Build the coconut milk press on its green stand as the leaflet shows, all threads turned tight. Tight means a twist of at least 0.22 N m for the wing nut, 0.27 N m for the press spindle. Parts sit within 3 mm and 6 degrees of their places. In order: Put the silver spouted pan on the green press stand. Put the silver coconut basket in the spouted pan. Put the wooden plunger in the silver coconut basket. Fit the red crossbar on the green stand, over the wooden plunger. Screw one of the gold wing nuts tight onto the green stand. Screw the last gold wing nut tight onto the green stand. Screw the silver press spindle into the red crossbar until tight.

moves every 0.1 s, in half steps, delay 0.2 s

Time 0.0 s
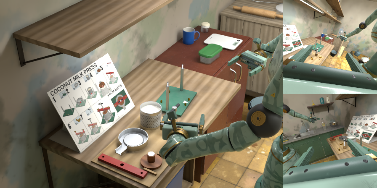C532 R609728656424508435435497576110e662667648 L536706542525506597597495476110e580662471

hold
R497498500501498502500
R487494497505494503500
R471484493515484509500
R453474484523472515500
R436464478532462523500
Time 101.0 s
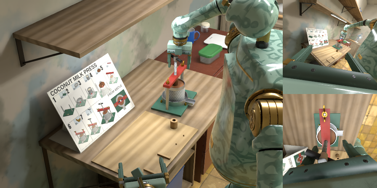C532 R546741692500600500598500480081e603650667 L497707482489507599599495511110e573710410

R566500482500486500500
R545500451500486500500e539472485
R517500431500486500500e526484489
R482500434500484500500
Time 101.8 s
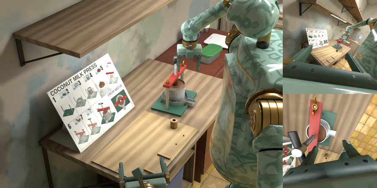C532 R551742681500600501600500502080e608646665 L497706482490506599599495511110e573710410

R479502568500484500500
R481504536
R475508496501498502470
R477506482
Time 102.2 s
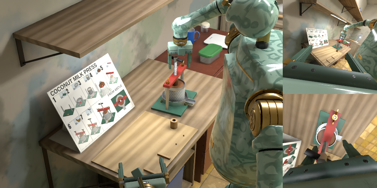C532 R543743691500600500599500512081e602652667 L497706482489507599599495511110e573710410

R484502489500500500500
hold
R499500498
hold
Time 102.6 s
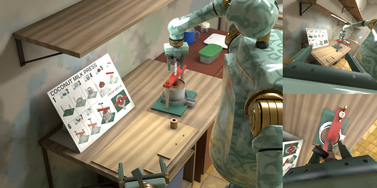C532 R540744688500600500599500512051e600654668 L497707482490506599599495511110e573710410

R500500500500500500460
R500500500500500500460
R500500500500500500460
R500498500500500500479
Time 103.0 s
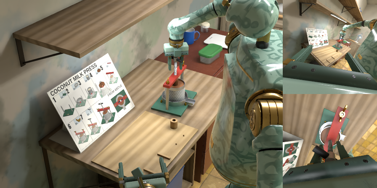C532 R540744688500600500599500512022e600654668 L497707482490506599599495511110e573710410

hold
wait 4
R498500501500534500500
R500500500500570500500
R500500500500584500500
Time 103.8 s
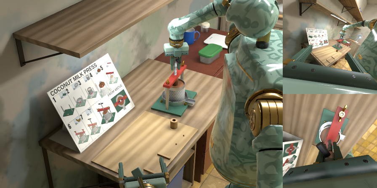C532 R540744688500600500600500509021e600654668 L497707482490506599599495511110e573710410

R500500500499584498500
R500500500499584498500
R500500500497578499500
R499500498498550501500
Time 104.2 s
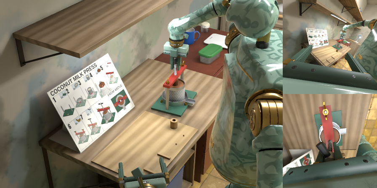C532 R540744688500600501587500450022e599653668 L497707482490506599599495511110e573710410

R500500500500520500500
hold
hold
R500500500499526498500
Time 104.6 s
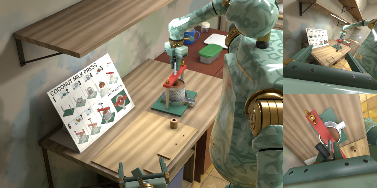C532 R540744688500600500569500428022e599653668 L497707482490507599599495511110e573710410

R500500500499544498500
R500500500500536500500
hold
R500500500500512500500
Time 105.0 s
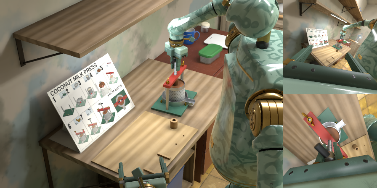C532 R540744688500600500557500418025e599652668 L497707482489506599599495511110e573710410

hold
hold
R500500500500510500521
hold
hold
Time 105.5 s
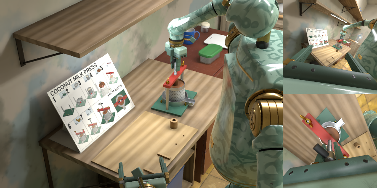C532 R540744688500600500556500417026e599652668 L497707482490506599599495511110e573710410

hold
R503498503
R515496518
R531494536e516492497
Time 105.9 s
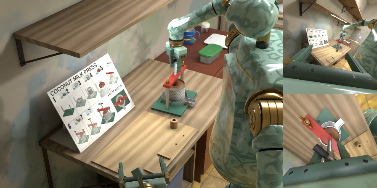C532 R540744688500600500552500415046e599652668 L497707482490506599599495511110e573710410

R552490548e526488495
R568490545
R582494517
R590498484
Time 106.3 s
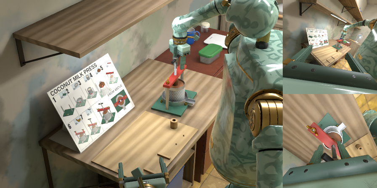C532 R548742696500600500552500415046e604649667 L497706482490507599599495511110e573710410

R593498469
R592498465
R590500467
R587500469
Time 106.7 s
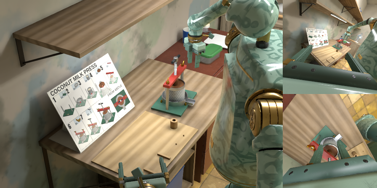C532 R567742693500600501552500415046e615639662 L497707482490506599599495511110e573710410

R573500473
R558500478e537486477
R532500487
hold
